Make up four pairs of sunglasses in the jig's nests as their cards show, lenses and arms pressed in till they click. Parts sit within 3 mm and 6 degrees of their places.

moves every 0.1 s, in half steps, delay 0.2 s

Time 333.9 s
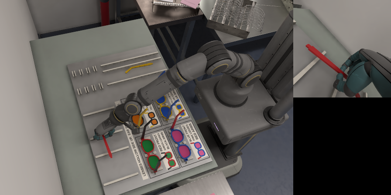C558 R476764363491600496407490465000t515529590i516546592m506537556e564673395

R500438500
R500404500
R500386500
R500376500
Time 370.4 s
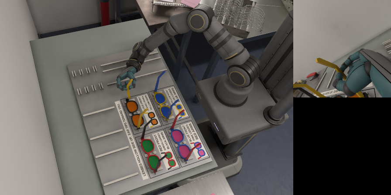C558 R498748408527506404404508473000t516530590i516546592m505537556e562687454

hold
hold
hold
R500494500
R500488500
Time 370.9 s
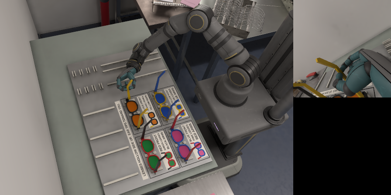C558 R498748408527506404404508473000t516530590i516546592m505537556e562688454

R500486500
R500488500
R500490500
hold
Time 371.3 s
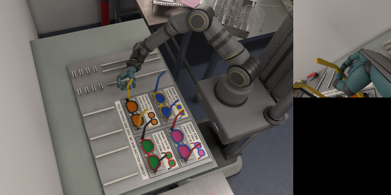C558 R498746409527506404404508473000t516530590i516546592m505537556e563687454

R500496498
hold
hold
hold
R498498500499500504500
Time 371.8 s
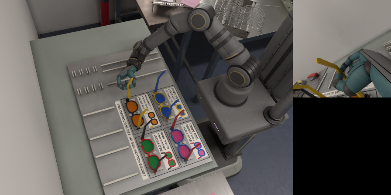C558 R498745408527506404404508473000t516530590i516546592m505537556e563686454

R498496500498500510500
R498494500496500515500
R498494500496500515500
R498500500
R500504500499500504500
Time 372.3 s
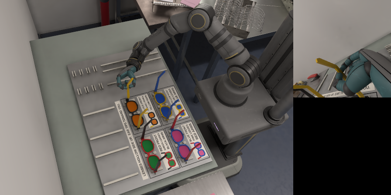C558 R498745408527506404404503473000t516530590i516546592m505537556e563686454

hold
R500502500
hold
hold
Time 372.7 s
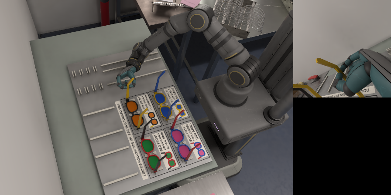C558 R498745409527506404404498473000t516530590i516546592m505537556e563688455

R500504498
R500506498
R500508498
R500508500
R500508500
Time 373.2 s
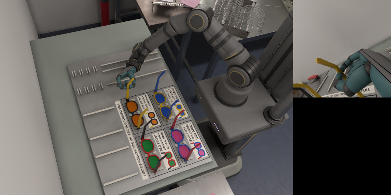C558 R498746408527506404404498473000t516530590i516546592m505537556e562688455

R500508500
R500508500
R500508500
hold
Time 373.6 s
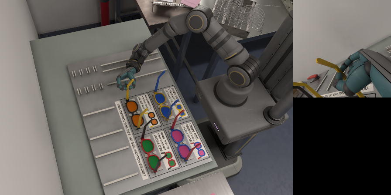C558 R498748408527506404404498473000t516530590i516546592m505537556e562690455

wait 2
Rt499502499
Rt500501500i500499500
Rt500499500i500501500
Rt500499500
Rt500498500i500502500
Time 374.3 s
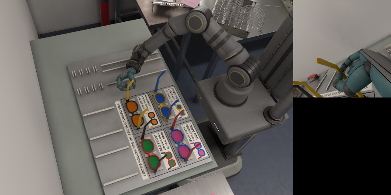C558 R498748409527506404404498473000t516529590i516546592m505537556e562690455

Rt500497500i500503500
Rt500494500i499507500m500500501
Rt499495500i499508499m500500504
Rm500500505
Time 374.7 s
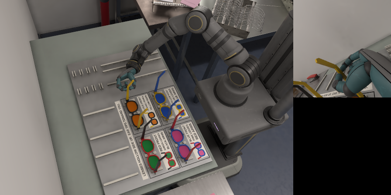C558 R498748409527506404404498473004t516527591i516549592m505537556e562690455

Ri499503500m500500504
R498500500m500500503
R496498511
R492498526
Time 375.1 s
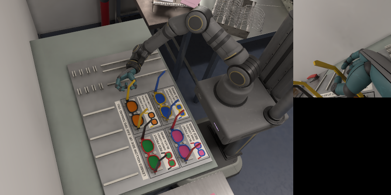C558 R498748409527506404404498473011t515523590i515556591m505537560e562690455

R489496544
R486496551
R488498538e502516512
hold
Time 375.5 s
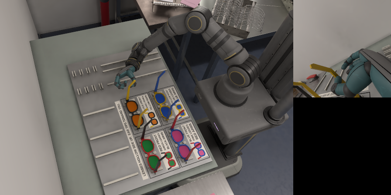C558 R497748413527506404404498473012t515523590i515557592m505537562e562691456

hold
hold
hold
Rt500498503i499503504
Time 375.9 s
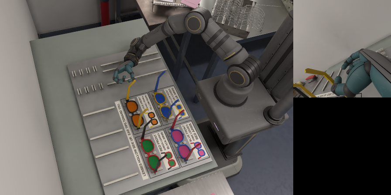C558 R495748417527506404404498473012t515523590i515557592m505537562e562693457

R500498500t500489511i498513512
Rt499477513i498525512
Rt500472509i500524507
R500500500t499478502i501518500
Rt499488499
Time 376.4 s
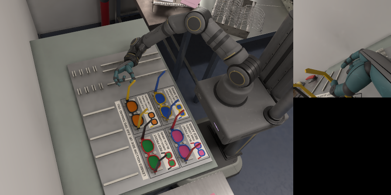C558 R496748418527506404404498473030t515512601i512571604m505537562e562693457

Rt498495499i500503499
hold
hold
hold
hold
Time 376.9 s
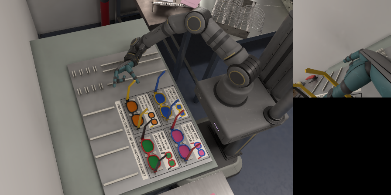C558 R496748418527506404404498473061t513489603i513589604m505537562e562693457

hold
R498492498505492509500t500510501i500490501
R497482494513486518500t500515501i500484501
R497468490521478529500t500515501i500485501
R496458488526472536500t500512500i500487500
R496450488528468540500t500513500i500487500
R496448488531468542500t500513500i500488500
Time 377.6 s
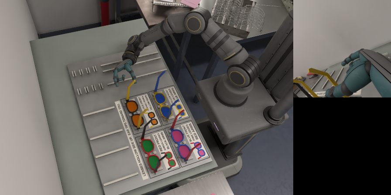C558 R495744417534518408408489463038t513504605i513573605m505537562e561691455

R498450488531466544500t500511500i500495500
R498454486531466544500t500507500i500495500
R498462486529466544500t500500499i500496500
R500468486529466542500t501505498i501489498m500500498
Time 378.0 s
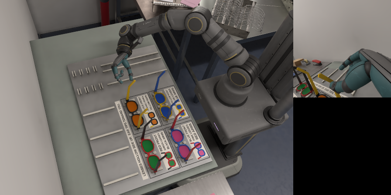C558 R495736415544546423423475441018t513518605i513561605m505537562e560686449

R500474486531468544500t500500499i500499500m500500501e501476478
R500476486531468544500t500506499i500496499m500500499
R502482486531468544500t499498501i499504501m500500501
R502486486531466542500t500501501i500498500
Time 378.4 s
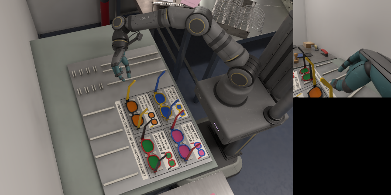C558 R495732414543568441442470424011t513521603i513554604m505537561e559683445

R502492486531466542500t500499501i500503501
R502498486531466544500i500502500
R504506485531466544500
R506512487531466544500
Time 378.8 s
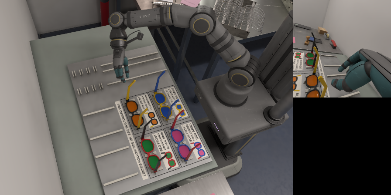C558 R495730412531588464468474409012t513522604i513555605m505537562e561677440

R508520487531468542500e524460462
R511526490528470540500e526460458
R516540496521476531500
R518548501513484520500
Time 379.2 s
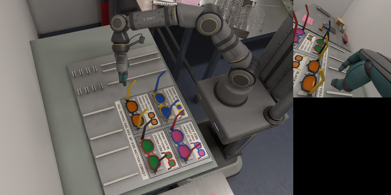C558 R495732410510599487494488401013t513521604i513557605m505537562e564670435

R517546505
R513536506
R507520503
hold
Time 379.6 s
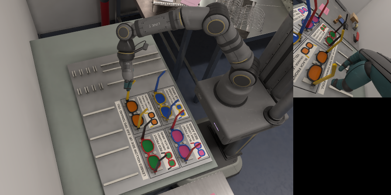C558 R498740410496600498507498400013t513521604i513557605m505537562e568666431

hold
hold
R502498500502502502500t500503500i500498500
R502498498504502501500t500505500i500496500
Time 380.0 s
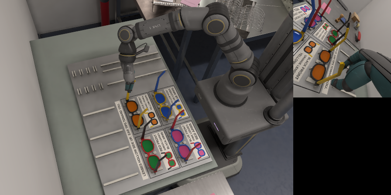C558 R499743410496600498507498400013t513521604i513557605m505537562e568666431

Rt500505500
R502498498502500500500t500504500i500496500
Rt500504500i500496500
R500500500t500504500i500496500
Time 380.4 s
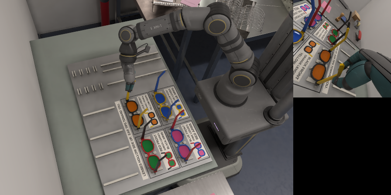C558 R499743410495600500506500400007t513526604i513554605m505537562e568665430

Rt500504500i500496500
Rt500504500i501496500
Rt500504500i501495500
Rt500504500i501495500
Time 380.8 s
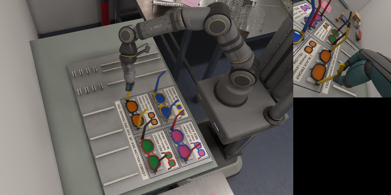C558 R499743410495600500506501400000t513530604i513549605m505537562e568665430

R494498499501500494500i500496500
R490500500500500490500t501509496i501491496m500500499
Rt502519491i503482491m500500497
Rt503526487i505476486
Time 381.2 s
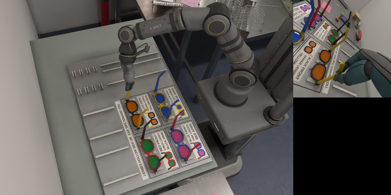C558 R499743410497600500506501400000t513532605i514546606m505537562e568666430

Rm500500497
Rm500500497
hold
Rm500500497
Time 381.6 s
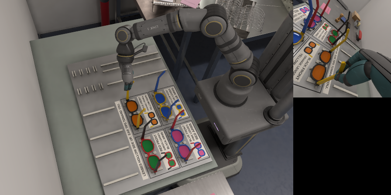C558 R498743410499600500506500400000t512534604i514544605m505537558e566667430

hold
hold
R499498504500494498500m500500498
R499500508500488498500
R499504506e489508494
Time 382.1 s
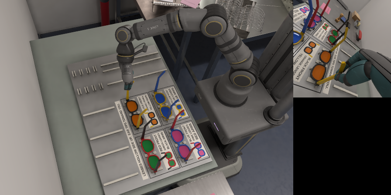C558 R498743410499600500506500400000t512534604i514544605m505537555e566667430

R501510504t505525487m500501498e493504491
R500512500
R500516502
R498518500
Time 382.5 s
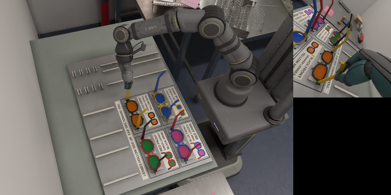C558 R498743411500600500511500401000t512534604i514544605m505537553e564669430

R500518500
hold
R500516500t504524488
R498510500
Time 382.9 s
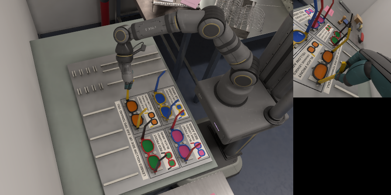C558 R498744411500600500511500401000t512535604i514544605m505538552e564669429

R498504500
R498500500
R500498500
R500498500
hold
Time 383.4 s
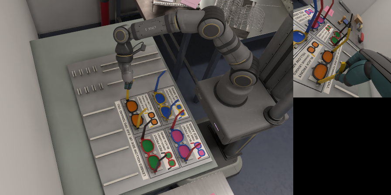C558 R498744411500600500511500401000t512535604i514544605m505538552e564669429

hold
Rt502513495i502488495
Rt499500500i500499500
Rt500499500i500501500
Rt500499500i500501500
Rt500499499i500502499
Rt501498499i500502499
Rt501490500i499509500m500499504
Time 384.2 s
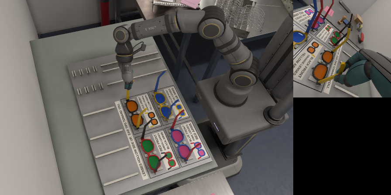C558 R498743411500600500511500401000t511532604i514547605m505538552e564669429

Rt501490501i499511501
Ri499508501m500499506
Rm500500504
Rt500498500m500501503
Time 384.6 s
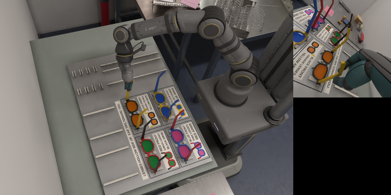C558 R498744411500600500511500401010t512524604i513556605m505537556e564669429

Rm500501503
R498494498m500500502
R493482497
R492466487m500500501
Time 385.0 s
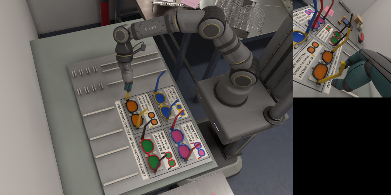C558 R498743411500600500511500401014t512521604i513558606m505537560e564669429

R491452471500500502500m500500501
R500450447500502502500
R516460419499506504500m500500501
R531476398499508504500
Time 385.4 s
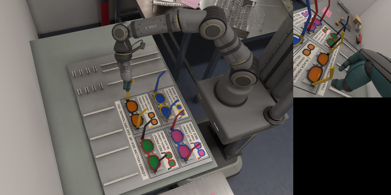C558 R497737408500600500511500401014t512521604i513558606m506537561e565668428

R542490390499508504500
R544504394498506502500
R546520406498506502500
R544532429498506502500e524484488
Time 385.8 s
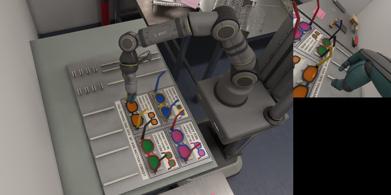C558 R502733390497600500507500400014t512521604i513558606m506537562e571662422

R534540458498504502500
R524540484
R514536498
R509524503
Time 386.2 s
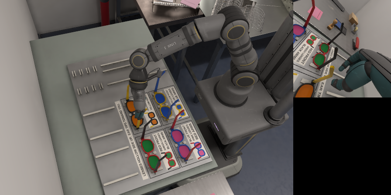C558 R509739378496600499503500400014t512521604i513558606m506537562e576658419

hold
hold
hold
R496500503496500499500t500503500i500496500
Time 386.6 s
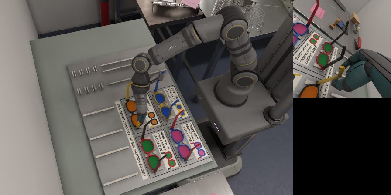C558 R511743378496600499503499400014t512521604i513558606m506537562e576659419

R495498505491500497500t500505500i500494500
Ri500494500
Rt500504500i501494500
Rt500504500i501494500
Rt500504500i501494500
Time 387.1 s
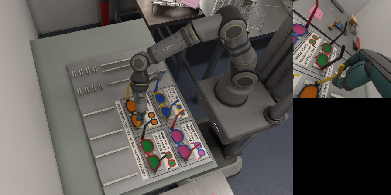C558 R510743378497600496503496400007t513525604i513553606m506537562e575659420

R498500502t500504500i501494500
Rt500504500i501494499
Rt500504500
Rt500504499i500494498
